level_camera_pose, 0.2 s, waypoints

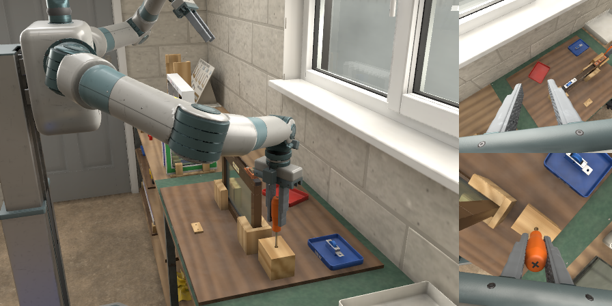R 121 611 1082, 0 100 0, 71 0 -71, 27. L -78 188 1671, 60 77 -23, -23 -11 -97, 46. Base. Camera 782, -1 36 93, 100 1 0
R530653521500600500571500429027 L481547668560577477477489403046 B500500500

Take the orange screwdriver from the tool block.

R530639521500600500561500421017 L486561660556581481468501405046
